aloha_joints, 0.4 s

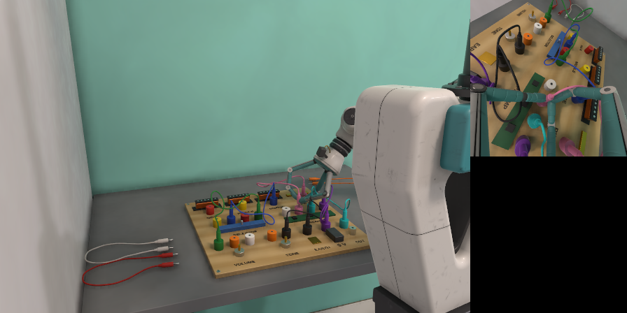R joints 89 62 -103 108 114 -45 39, 563 -156 33, 8 64 -76, 99 -13 0, 5, tips 0 -11 165, 7 6 165, -2 7 165. Torso joints 334. Base. Camera -262 416 516, 86 -40 -31, -43 -90 -1
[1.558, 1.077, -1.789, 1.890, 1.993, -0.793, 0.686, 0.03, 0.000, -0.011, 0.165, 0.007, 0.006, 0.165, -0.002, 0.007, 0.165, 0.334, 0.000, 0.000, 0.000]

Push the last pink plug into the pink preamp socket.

[1.546, 1.073, -1.792, 1.885, 1.990, -0.785, 0.680, 0.00, 0.000, 0.003, 0.157, -0.008, -0.004, 0.155, 0.007, -0.005, 0.155, 0.333, 0.000, 0.000, 0.000]
